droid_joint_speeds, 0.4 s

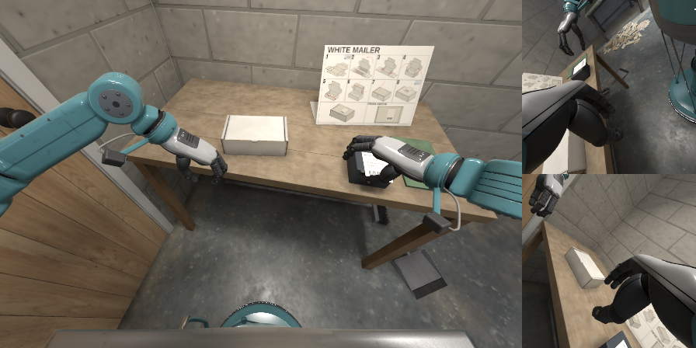R joints 85 88 -91 141 29 -26 54, 443 -225 187, 40 24 -88, 73 49 47, 48, tips 15 16 124, 21 78 125, 4 80 125. L joints 73 47 -59 115 92 -78 -25, 428 137 160, 0 9 -100, -6 99 8, 31, tips 15 -24 124, 21 -70 126, 4 -70 125. Torso joints 270. Base. Head 0 52. Camera 158 0 519, 62 0 -78, 0 -100 0

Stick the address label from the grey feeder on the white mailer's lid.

[-0.30, 0.12, -0.24, 0.01, -1.95, -0.38, 1.61, 0.57, -0.001, -0.004, 0.000, 0.000, 0.000, 0.000, 0.001, -0.002, 0.000, 0.00, 0.00, 0.00, 0.00, 0.00, 0.00, 0.00, 0.67, 0.000, 0.000, 0.000, 0.000, 0.000, 0.000, 0.000, 0.000, 0.000, 0.000, 0.000, 0.000, 0.000, 0.00, 0.00]
